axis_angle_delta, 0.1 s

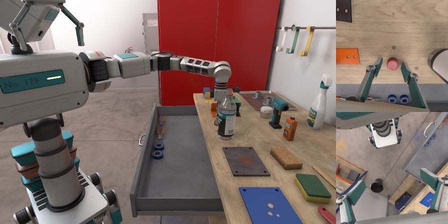R 340 44 607, 0 0 -100, 0 100 0, 144. L 488 732 186, 0 0 -100, 54 -84 0, 56. Camera 1025 -132 650, -68 62 -39, 68 73 -3

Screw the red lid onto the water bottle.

left position: 0.0 0.0 -0.7; rotation: 0.14 -0.97 -0.21 0.1
